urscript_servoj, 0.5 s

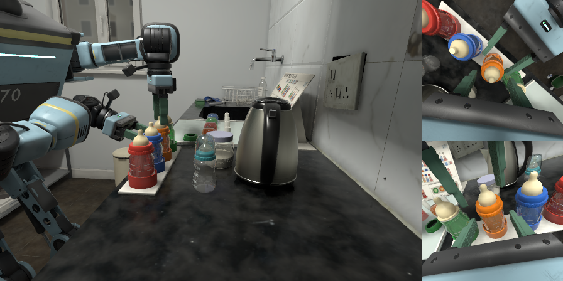R joints 84 9 -90 114 -11 -94 83, 492 69 74, 92 18 -35, 19 -98 0, 72. L joints 125 23 -95 92 -82 88 108, 521 79 132, 2 -1 -100, -64 77 -2, 68. Torso joints 414. Base. Camera 856 -582 276, -25 93 -27, 96 27 3
servoj([1.4584, 0.1523, -1.5668, 1.9860, -0.1983, -1.6460, 1.4453]) # right
rq_move(88) # right
servoj([2.1781, 0.4037, -1.6520, 1.6015, -1.4386, 1.5321, 1.8789]) # left
rq_move(97) # left
set_torso([0.414])
set_base([0.000, 0.000, 0.0000])

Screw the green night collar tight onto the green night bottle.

servoj([1.4423, -0.0339, -1.6042, 1.9383, -0.2248, -1.7763, 1.4442]) # right
servoj([2.2295, 0.6181, -1.6295, 1.6803, -1.4077, 1.5974, 1.7823]) # left
rq_move(81) # left
set_base([0.000, 0.000, 0.0001])
